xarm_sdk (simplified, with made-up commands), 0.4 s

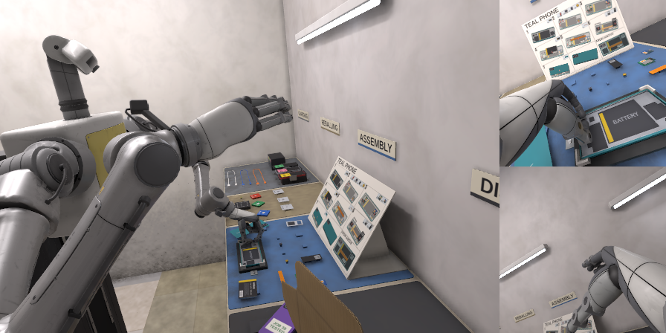R 508 -222 552, 36 90 -24, 88 -24 41, 104, tips 9 -10 133, 25 112 135, 7 113 135, -11 113 131. L 451 251 22, 13 -18 -98, -97 -21 -9, 1, tips 17 -37 123, 19 -61 125, 7 -48 71, -11 -45 64. Base. Camera 512 -777 628, -4 96 -28, 99 0 -13
right.set_servo_cartesian([507.9, -222.0, 552.3, 120.6, -61.8, 130.6])
right.set_gripper_position(850)
right.move_thumb(8.8, -9.9, 133.1)
right.move_index(24.9, 112.2, 134.9)
right.move_middle(6.5, 112.7, 135.3)
right.move_ring(-11.4, 113.1, 131.4)
left.set_servo_cartesian([451.4, 251.0, 21.7, -174.9, -11.8, -79.1])
left.set_gripper_position(8)
left.move_thumb(17.5, -37.5, 122.5)
left.move_index(19.3, -61.4, 124.5)
left.move_middle(7.1, -47.8, 71.1)
left.move_ring(-10.8, -44.9, 63.6)
base.move(0.0, 0.0, 0.0)

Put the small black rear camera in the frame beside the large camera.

right.set_servo_cartesian([507.8, -222.0, 552.4, 120.5, -61.8, 130.7])
left.set_servo_cartesian([451.3, 251.3, 21.8, -174.9, -11.7, -79.1])
left.set_gripper_position(48)
left.move_thumb(17.0, -34.9, 122.6)
left.move_index(18.3, -66.3, 124.5)
left.move_middle(7.1, -47.2, 77.4)
left.move_ring(-10.8, -43.7, 69.3)
base.move(0.0, -0.1, 0.0)
